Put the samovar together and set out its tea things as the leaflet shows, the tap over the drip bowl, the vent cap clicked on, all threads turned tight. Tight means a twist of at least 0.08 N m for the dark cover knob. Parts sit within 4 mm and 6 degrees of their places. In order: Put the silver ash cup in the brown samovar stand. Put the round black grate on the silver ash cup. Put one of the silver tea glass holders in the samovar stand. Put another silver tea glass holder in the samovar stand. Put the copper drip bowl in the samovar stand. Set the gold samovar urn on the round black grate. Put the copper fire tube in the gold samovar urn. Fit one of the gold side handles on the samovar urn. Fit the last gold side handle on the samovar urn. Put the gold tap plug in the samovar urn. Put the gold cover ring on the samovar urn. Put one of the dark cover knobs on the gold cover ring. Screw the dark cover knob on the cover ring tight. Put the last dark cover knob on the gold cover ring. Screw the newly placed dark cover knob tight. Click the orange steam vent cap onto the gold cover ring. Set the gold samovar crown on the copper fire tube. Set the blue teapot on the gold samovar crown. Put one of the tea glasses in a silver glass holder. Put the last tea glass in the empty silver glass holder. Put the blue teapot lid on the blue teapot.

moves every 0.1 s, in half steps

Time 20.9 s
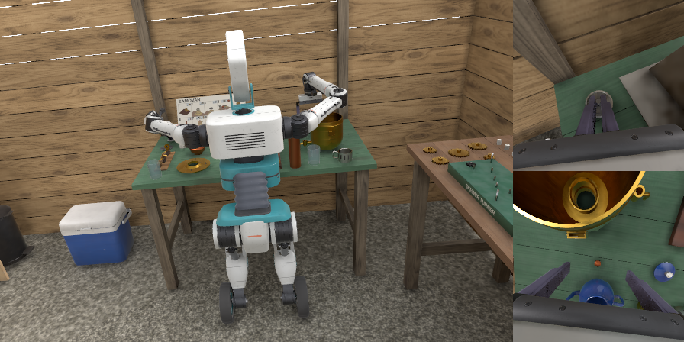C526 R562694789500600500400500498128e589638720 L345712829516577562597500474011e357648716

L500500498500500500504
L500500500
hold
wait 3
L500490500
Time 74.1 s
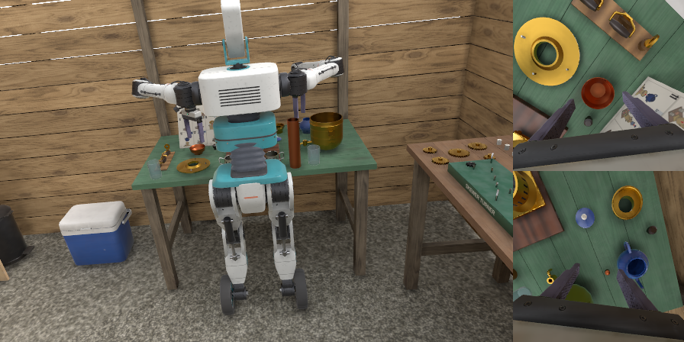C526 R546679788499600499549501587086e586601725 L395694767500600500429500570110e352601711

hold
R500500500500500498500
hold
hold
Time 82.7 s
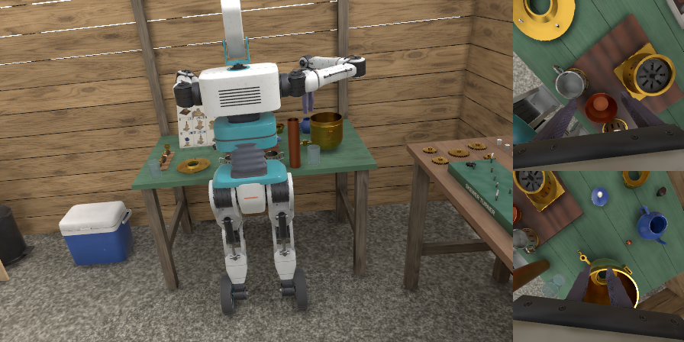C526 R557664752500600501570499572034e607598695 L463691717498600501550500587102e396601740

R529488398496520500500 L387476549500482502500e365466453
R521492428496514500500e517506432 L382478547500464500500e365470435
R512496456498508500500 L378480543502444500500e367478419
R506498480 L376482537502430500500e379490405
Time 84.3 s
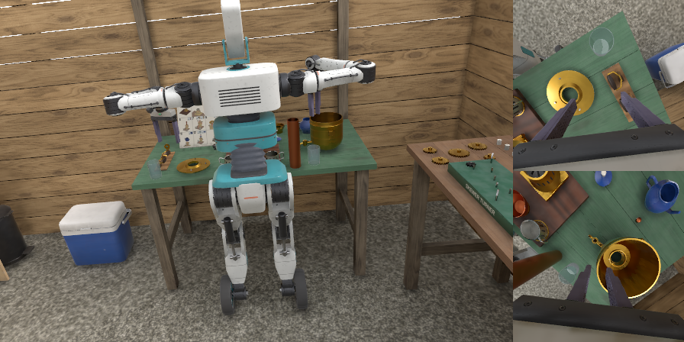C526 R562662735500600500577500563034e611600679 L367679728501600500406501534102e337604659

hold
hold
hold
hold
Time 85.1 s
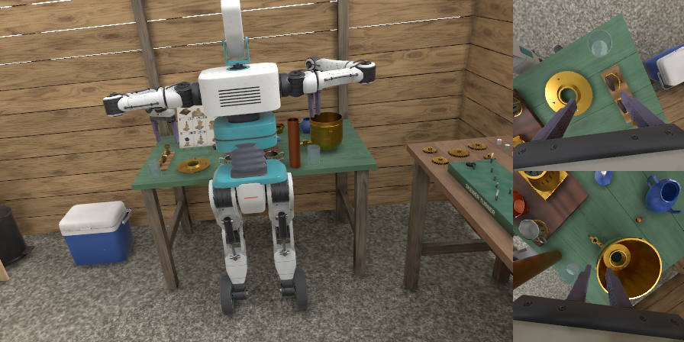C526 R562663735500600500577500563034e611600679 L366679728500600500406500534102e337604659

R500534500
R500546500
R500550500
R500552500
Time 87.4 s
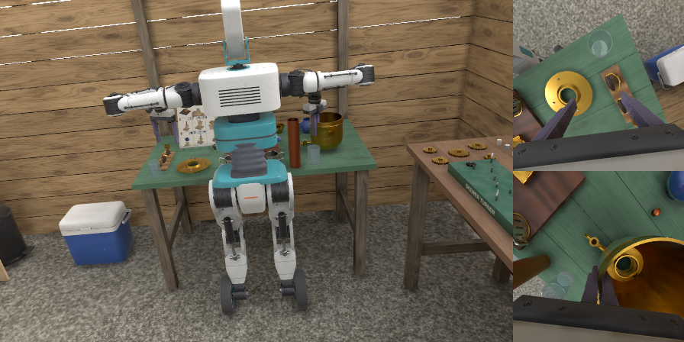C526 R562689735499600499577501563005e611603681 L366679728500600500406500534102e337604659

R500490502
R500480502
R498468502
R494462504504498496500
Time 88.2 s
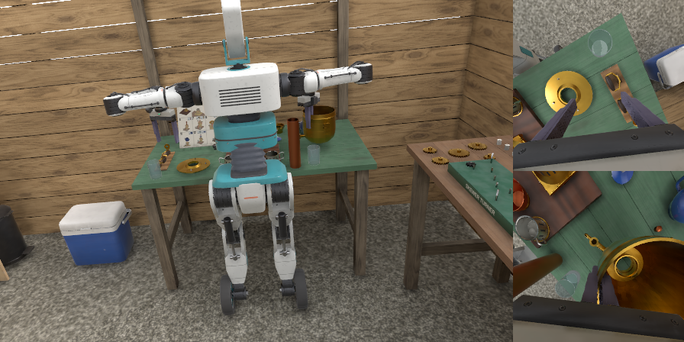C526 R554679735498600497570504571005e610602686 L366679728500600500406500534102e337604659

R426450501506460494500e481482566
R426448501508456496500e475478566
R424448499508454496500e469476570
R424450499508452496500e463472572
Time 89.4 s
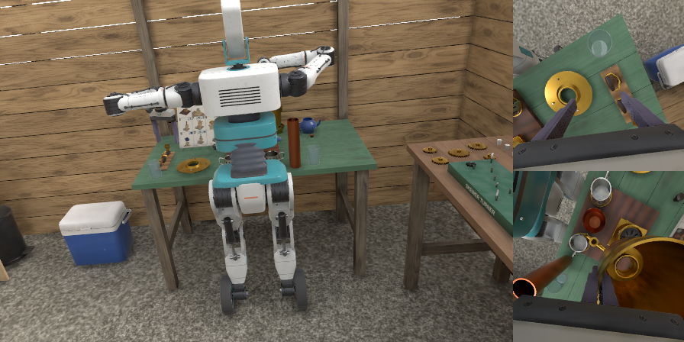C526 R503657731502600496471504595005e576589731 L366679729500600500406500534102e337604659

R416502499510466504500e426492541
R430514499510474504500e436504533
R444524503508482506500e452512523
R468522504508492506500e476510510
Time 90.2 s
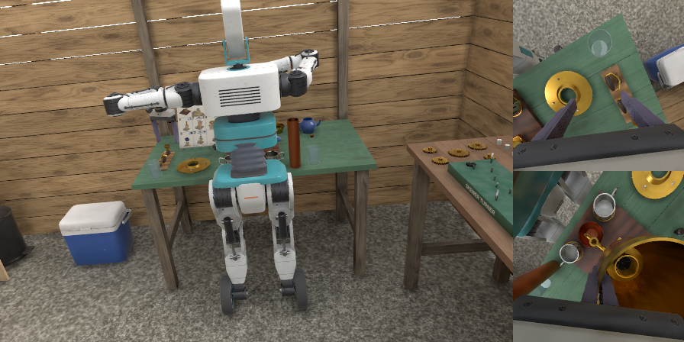C526 R486665730503600498450503586005e558592740 L366679729500600500406500534102e337604659

R498488504510500506500
R498488502512500508500
hold
R498488502510500506500
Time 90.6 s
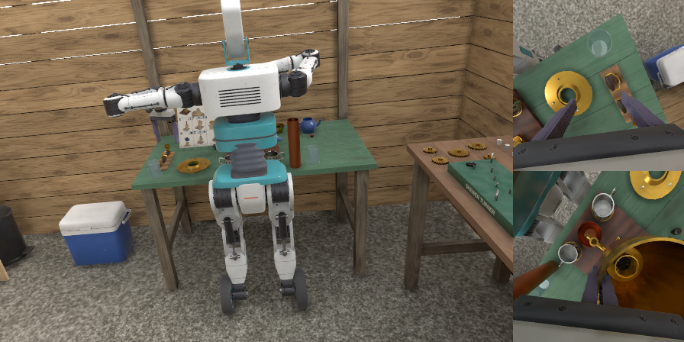C526 R486665730501600500450501587005e559592739 L366679729500600500406500534102e337605659

hold
hold
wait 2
R498490502510500506500
hold
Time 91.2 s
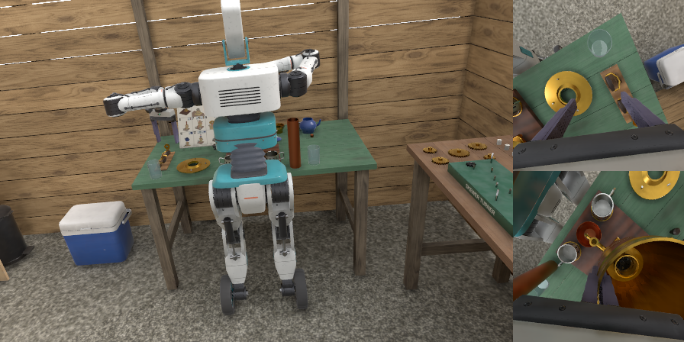C526 R486665730500600501450500586005e560592739 L366679729500600500406500534102e337605659

R498488504
hold
hold
hold
R498492500
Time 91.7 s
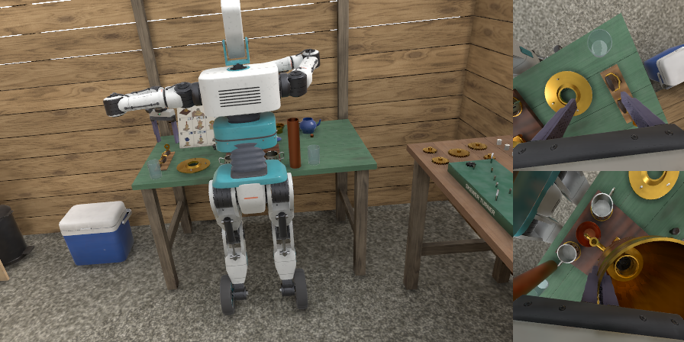C526 R486665731500600501450500587005e560592739 L366679729500600500406500534102e337605659

R496496500506500504500
R496498500
R498498502
R498498502
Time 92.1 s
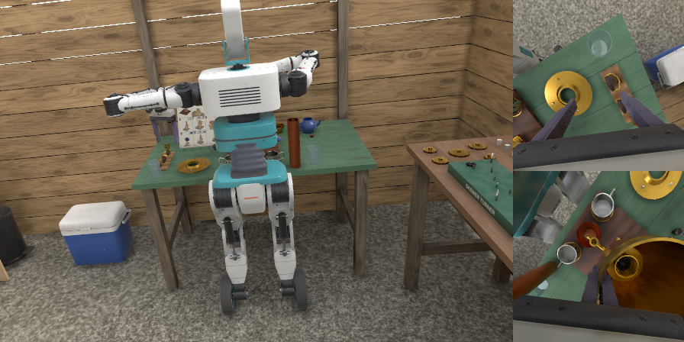C526 R485667730501600500450501586005e559593740 L366679729500600500406500534102e337605659

R498498502
R498498502
R498498502
R498498502
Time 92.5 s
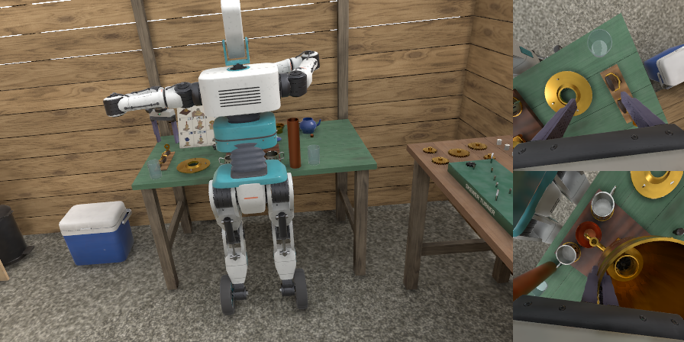C526 R485669730501600500450501586005e559594740 L366679729500600500406500534102e337605659

R498498502
R498498502
R500498502
R500498502
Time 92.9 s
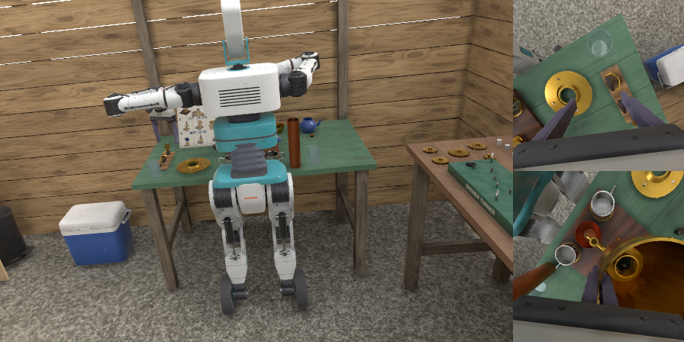C526 R485670730501600500450500587005e559595740 L366679729500600500406500534102e337605659

R498498502
R500490500508500504500
R498490502
R498490502
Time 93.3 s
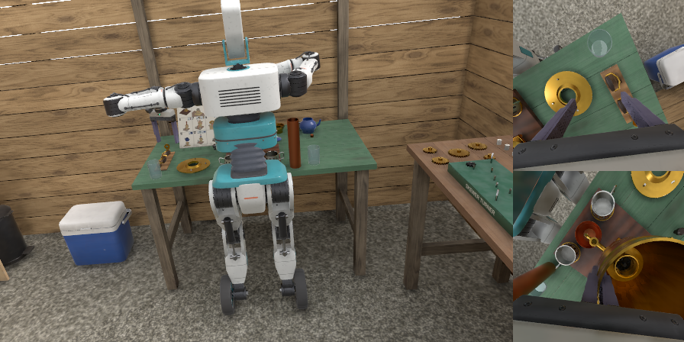C526 R486670730500600500450500587005e560595740 L366679729500600500406500534102e337605659

hold
hold
hold
R498500502498500500527
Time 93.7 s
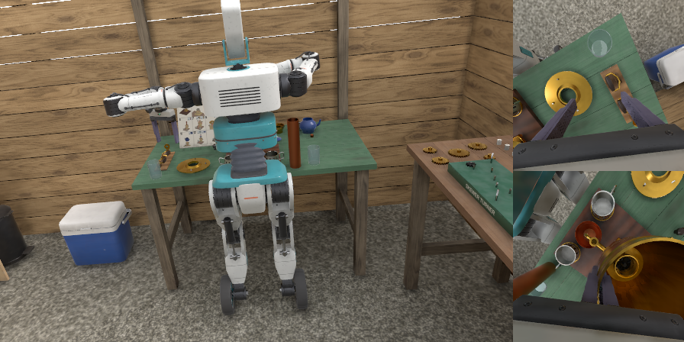C526 R486670730500600500450500587005e559595740 L366679729500600500406500534102e337605659

R498500504
hold
hold
hold
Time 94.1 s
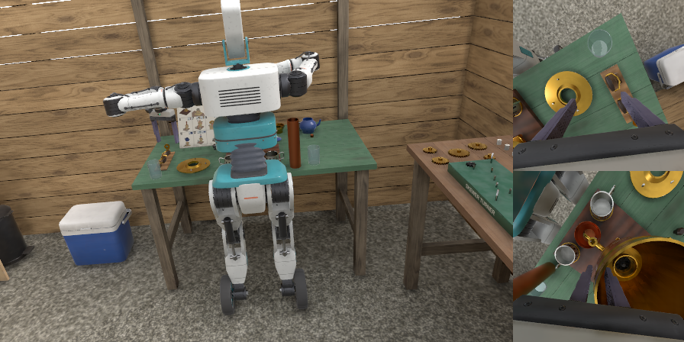C526 R485670731500600499450501587032e559595740 L366679728500600500406500534102e337605659

hold
hold
hold
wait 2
R500500498
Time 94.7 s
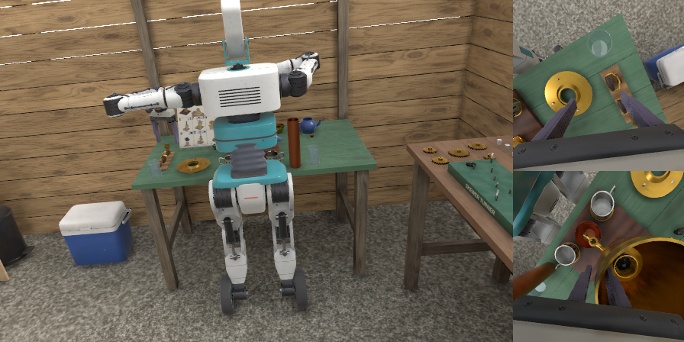C526 R485670731500600500450501587032e559595740 L366679728500600500406500534102e337605659

R502502498
hold
hold
hold
R500490500
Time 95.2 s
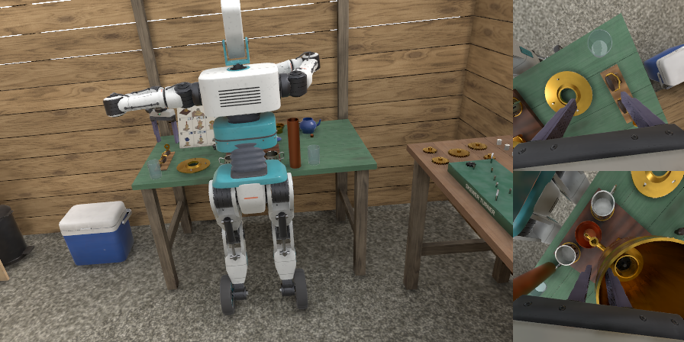C526 R486671730500600499450501587032e559596740 L366679728500600500406500534102e337605659

R500478500
R500462500
R498448500
R498434500
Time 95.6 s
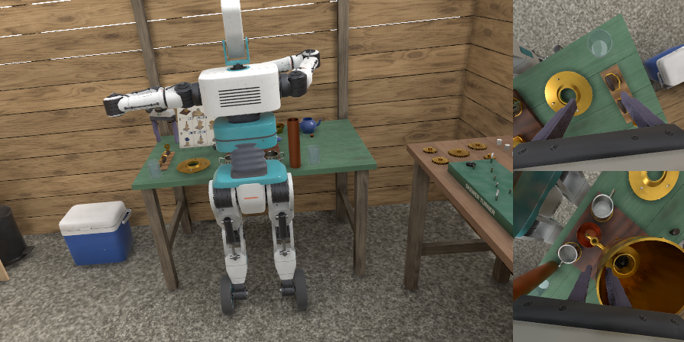C526 R485663730500600500450501587032e560592739 L366679728500600500406500534102e337605659

R500428500
R500438500
R504452500
R520462496
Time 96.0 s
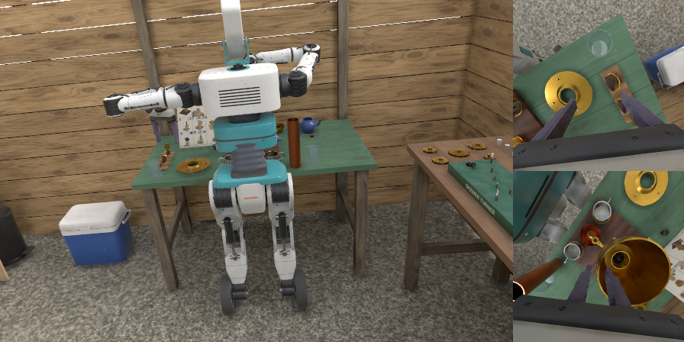C526 R486649730500600500450500587032e560585738 L366679728500600500406500534102e337605659

R544470490500500500528
R574474481496500506500
R594476473490500516540
R596484467482500530540e647566402
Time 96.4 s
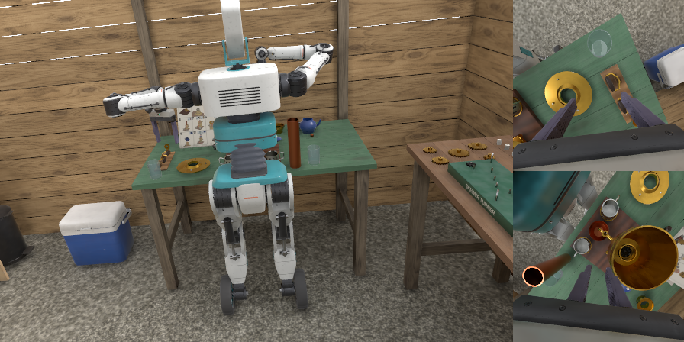C526 R497644728497600498450500587033e578586729 L366679728500600500406500534102e337605659

R592494465476500540540e643596374
R590502463472500546520e624600347 Le500498500
R588508459469500550500e598566321
R588512457467498552500
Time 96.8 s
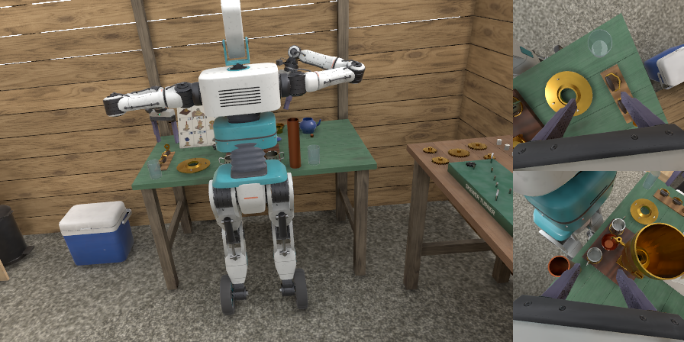C526 R520643719461589477450500586084e606605696 L366679728500600500406500534102e337604659

R592516457467498556500
R594520457469500556500
R588522461474502546500
R574520467482500532500
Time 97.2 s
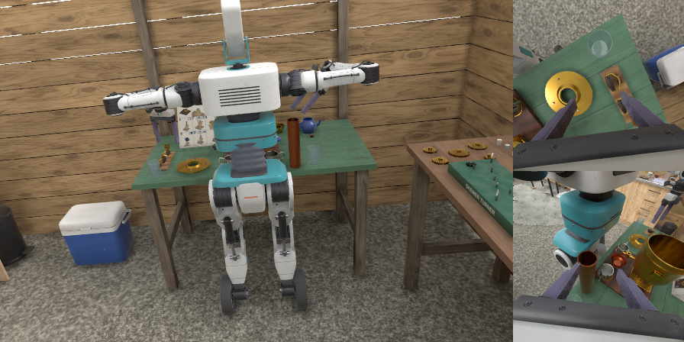C526 R539647710430559460450500587084e612598667 L366679728500600500406500534102e337604659

R550514477490498518500
R528510486494498508500
R512506494498498502500
R502502498
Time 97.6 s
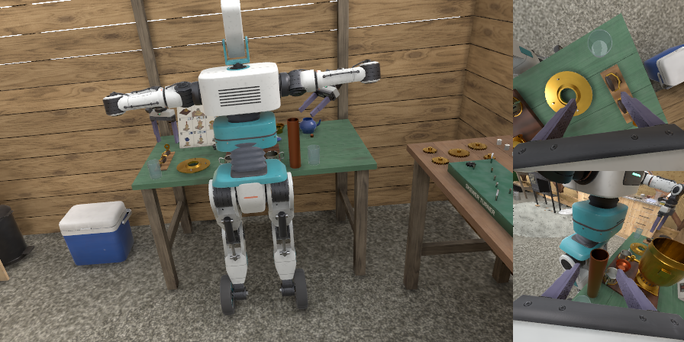C526 R547649707425550457450500587084e612596664 L366679728500600500406500534102e337604659

hold
hold
hold
hold
R500500502
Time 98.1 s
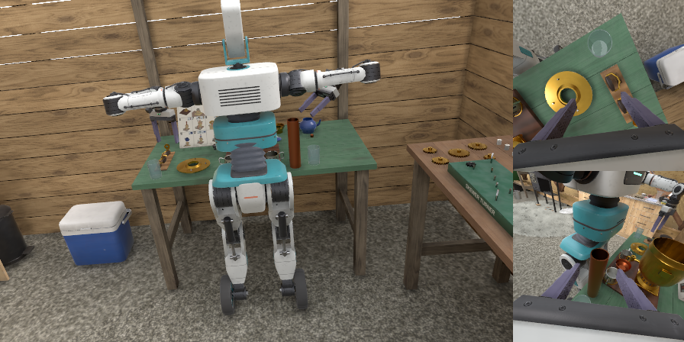C526 R547649707425551457450500586084e612597664 L366679728500600500406500534102e337604659

hold
hold
R496502498
R494504496
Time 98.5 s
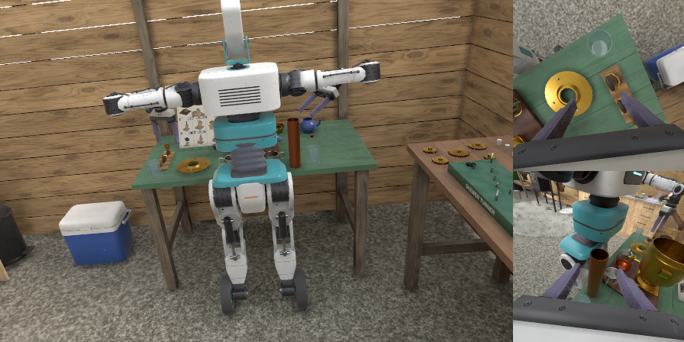C526 R547649707425551457450500586084e612597665 L366679728500600500406500534102e337604659

R490508494
R484510492
R474516484
R464524480
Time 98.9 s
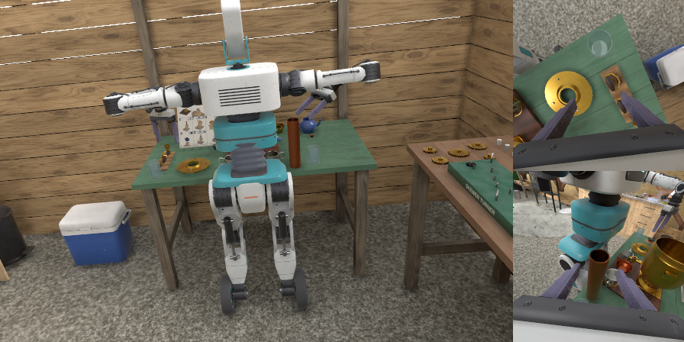C526 R543651705425551457450500586084e612596664 L366679728500600500406500534102e337604659

R460526478
R460526478e500508500
R462526476
R462526476500500502500
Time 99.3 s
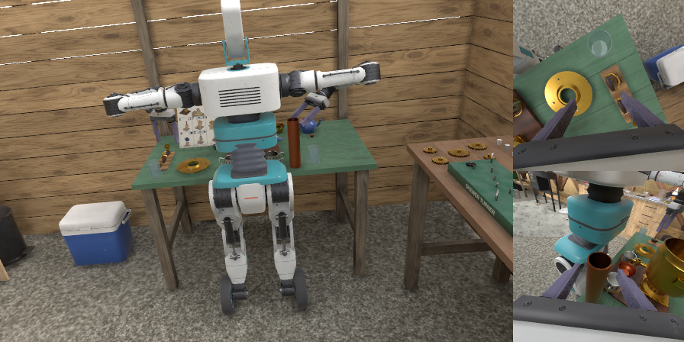C526 R534657700425551457449500586084e612597664 L366679728500600500406500534102e337605659

R462526478
R464524480500500500500
R472518484
R482512490
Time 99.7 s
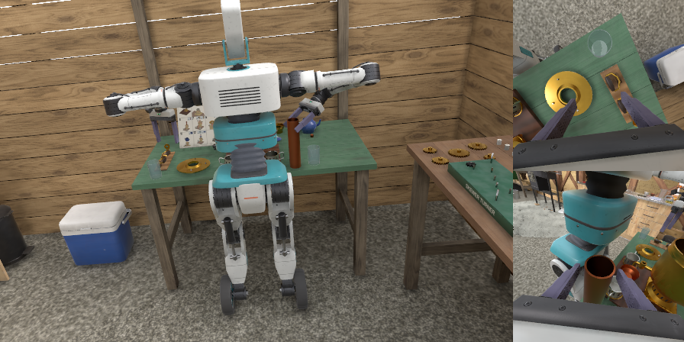C526 R526663695425550456449500586084e612599666 L366679728500600500406500534102e337604659

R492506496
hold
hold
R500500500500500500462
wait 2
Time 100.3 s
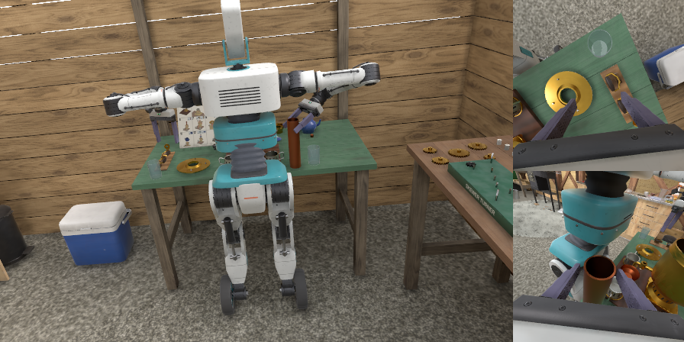C526 R525663695425550457450500586076e612599666 L366679728500600500406500534102e337604659

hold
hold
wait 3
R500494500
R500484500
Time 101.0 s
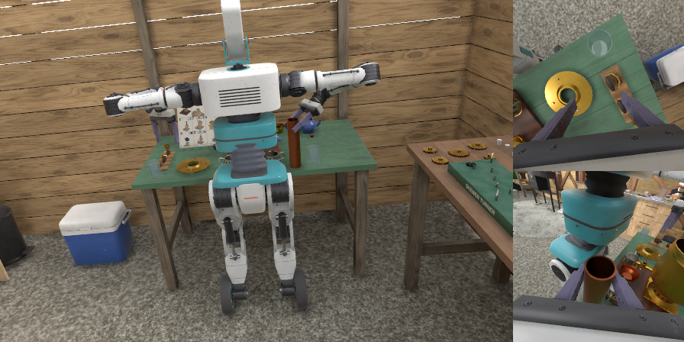C526 R526663695425550457450500586057e612599666 L366679728500600500406500534102e337604659

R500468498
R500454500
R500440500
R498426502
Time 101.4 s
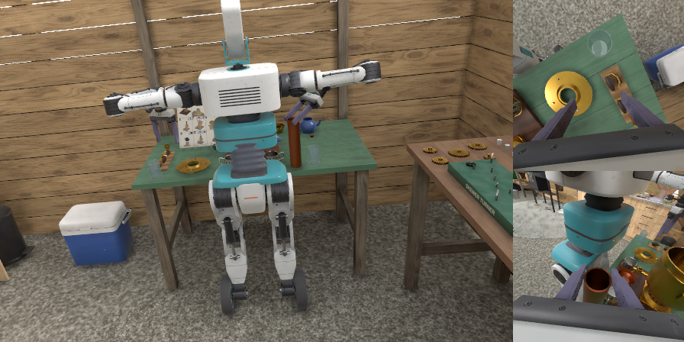C526 R526652695426551457450500586057e612596662 L366679728500600500406500534102e337604659

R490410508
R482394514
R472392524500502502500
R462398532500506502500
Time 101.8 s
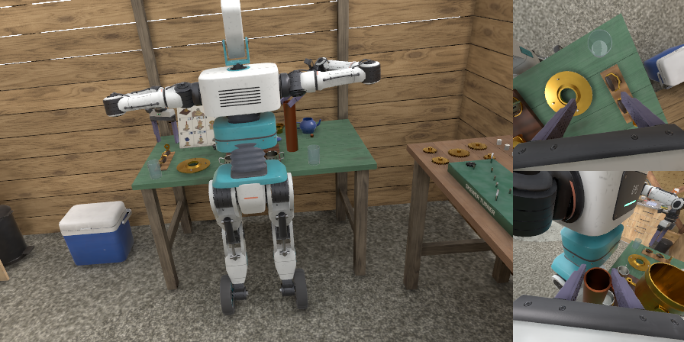C526 R521630699426552457450500587057e612596663 L366679728500600500406500534102e337604659

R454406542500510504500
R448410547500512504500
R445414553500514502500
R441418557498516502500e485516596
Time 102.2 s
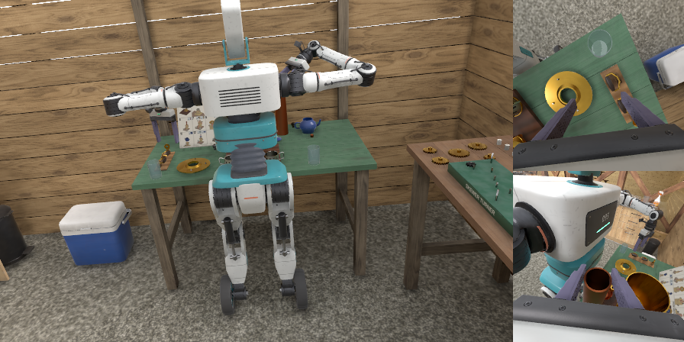C526 R510611709422552464458500591057e611603680 L366679728500600500406500534102e337604659

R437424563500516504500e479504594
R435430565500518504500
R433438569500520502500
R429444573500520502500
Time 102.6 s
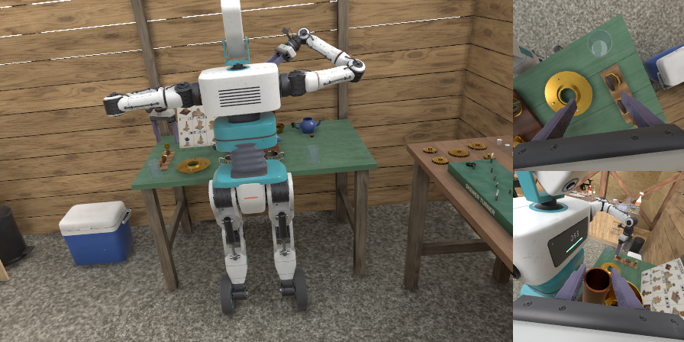C526 R495597723418551474470500595057e604602701 L366679728500600500406500534102e337604659

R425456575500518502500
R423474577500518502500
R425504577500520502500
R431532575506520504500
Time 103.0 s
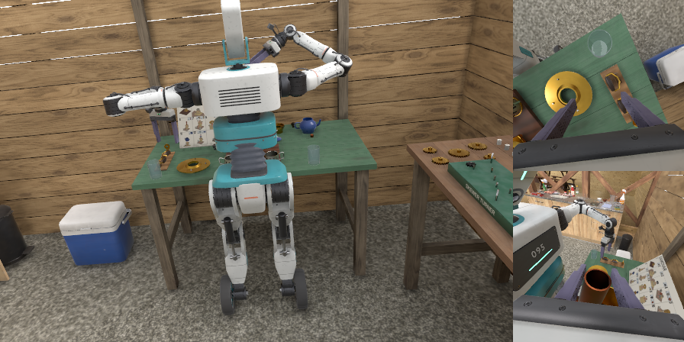C526 R478594738416551483483503598058e593599718 L366679728500600500406500534102e337604659

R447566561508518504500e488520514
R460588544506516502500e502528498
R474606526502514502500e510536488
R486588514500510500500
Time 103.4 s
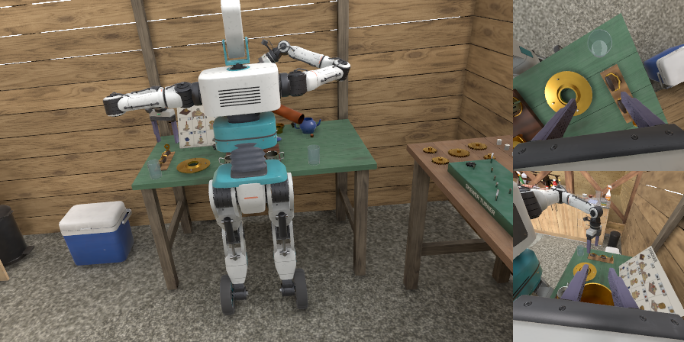C526 R470613747414550494493500600046e591604720 L366679728500600500406500534102e337604659

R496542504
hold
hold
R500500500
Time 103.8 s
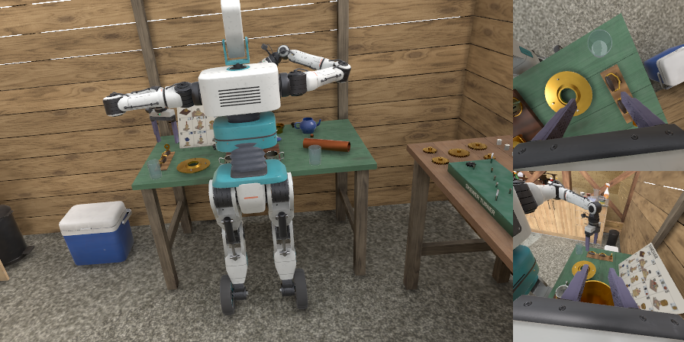C526 R470616747414550495495500600046e592606719 L366679728500600500406500534102e337604659

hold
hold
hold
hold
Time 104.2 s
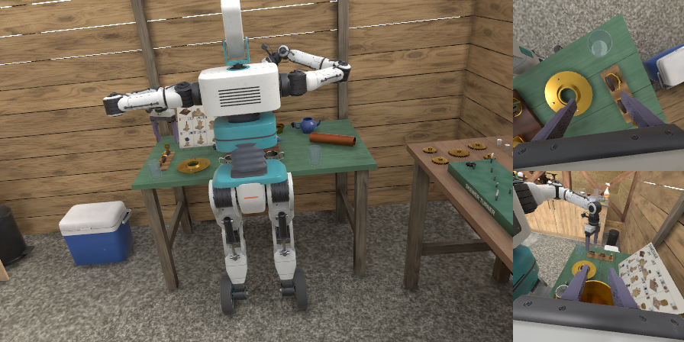C526 R470616748414550495495500600046e592606719 L366679728500600500406500534102e337604659

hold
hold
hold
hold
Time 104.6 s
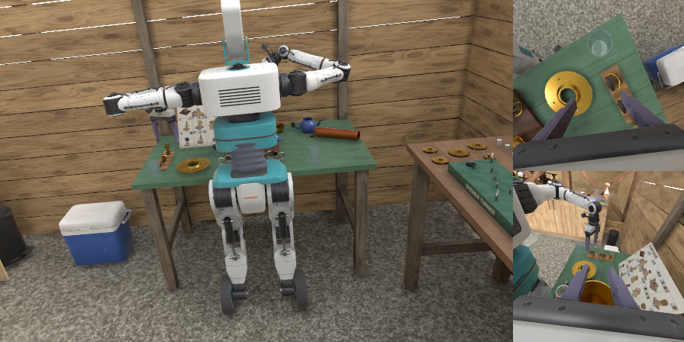C526 R470616748414550495495500600046e592606719 L366679728500600500406500534102e337604659

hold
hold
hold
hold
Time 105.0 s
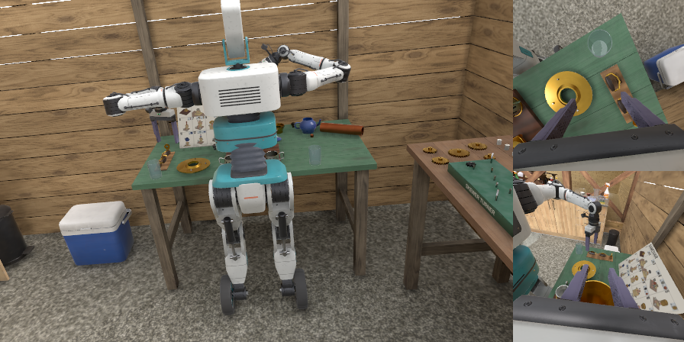C526 R470616747414550495495500600046e592606719 L366679728500600500406500534102e337604659

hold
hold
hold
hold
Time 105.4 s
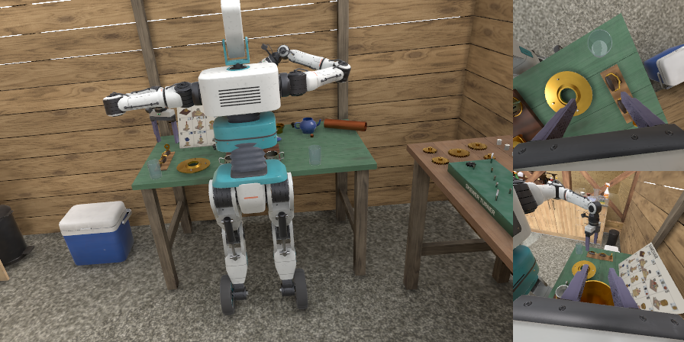C526 R470616747414550495495500600046e592606719 L366679728500600500406500534102e337604659

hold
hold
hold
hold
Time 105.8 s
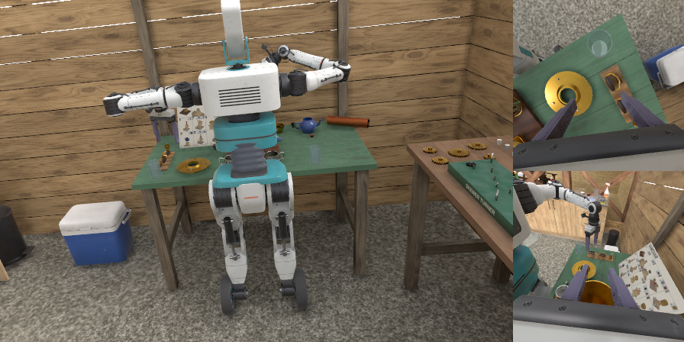C526 R470616747414550495495500600046e592606719 L366679728500600500406500534102e337604659

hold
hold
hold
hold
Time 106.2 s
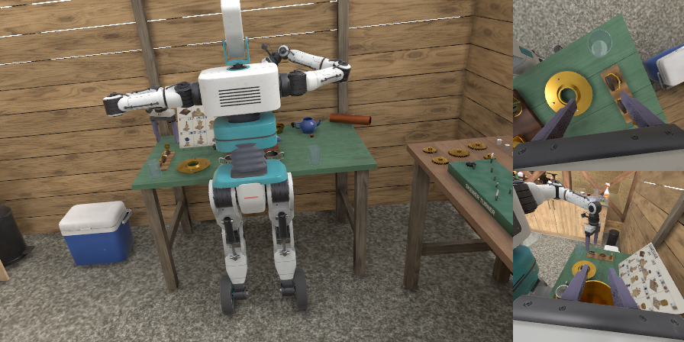C526 R470616747414550495495500600046e592606719 L366679728500600500406500534102e337604659

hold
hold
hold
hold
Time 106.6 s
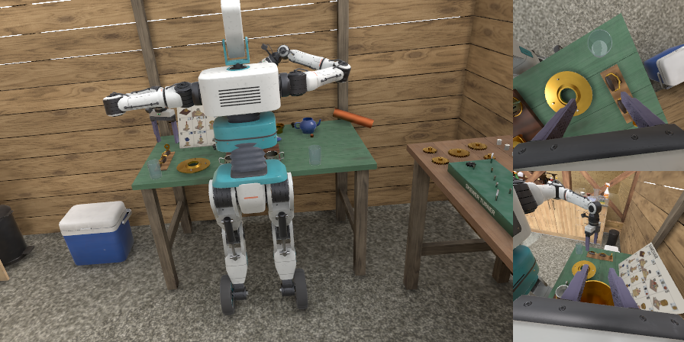C526 R470616747414550495495500600046e592606719 L366679728500600500406500534102e337604659

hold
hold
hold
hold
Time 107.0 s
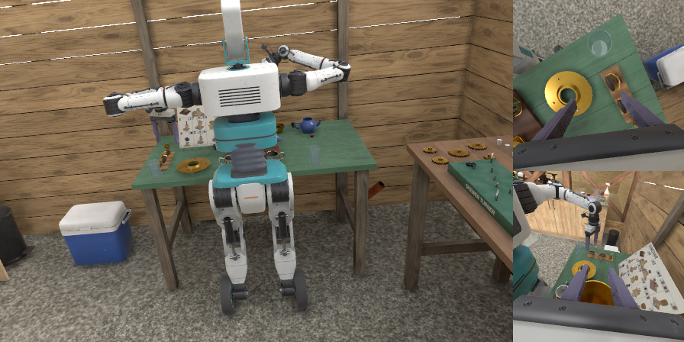C526 R470616747414550495495500600046e592606719 L366679728500600500406500534102e337604659

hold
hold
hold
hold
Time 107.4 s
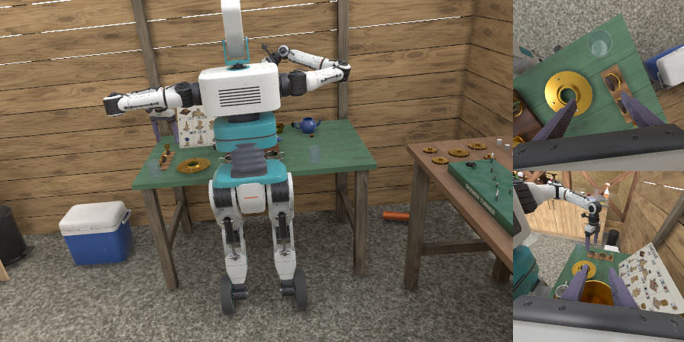C526 R470616747414550495495500600046e592606719 L366679728500600500406500534102e337604659

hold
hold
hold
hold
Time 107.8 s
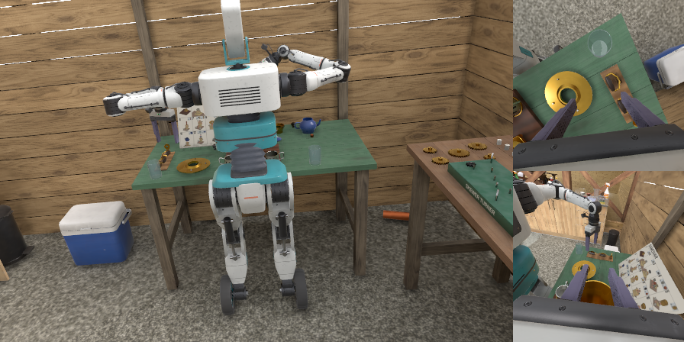C526 R470616747414550495495500600046e592606719 L366679728500600500406500534102e337604659

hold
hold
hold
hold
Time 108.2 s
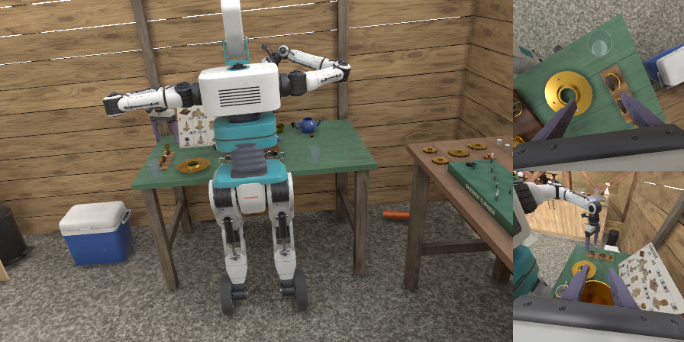C526 R470616747414550495495500600046e592606719 L366679728500600500406500534102e337604659

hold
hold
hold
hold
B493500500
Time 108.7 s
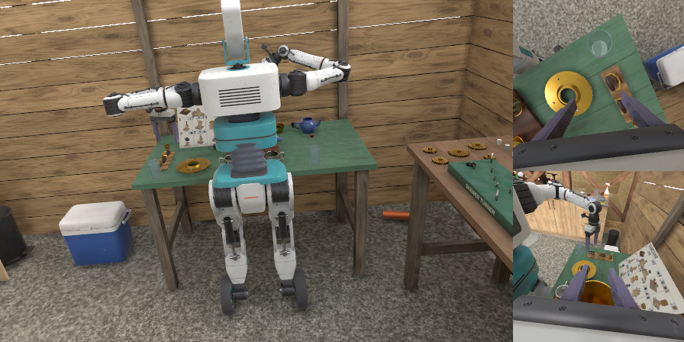C526 R470616747414550495495500600046e592606719 L366679728500600500406500534102e337604659

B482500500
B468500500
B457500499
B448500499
